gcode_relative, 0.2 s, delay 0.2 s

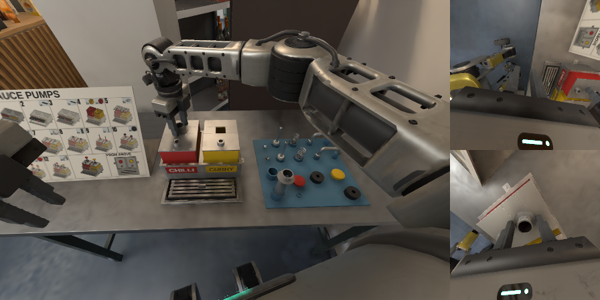R 542 -4 920, 0 0 -100, 79 -61 0, 46. L 280 200 1032, 0 0 -100, 92 -38 0, 22. Base. Head -17 49. Camera 115 -23 1267, 63 -19 -75, -29 -96 0

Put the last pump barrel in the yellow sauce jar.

T1 G91 G1 X-3.0 Y-3.1 Z21.0
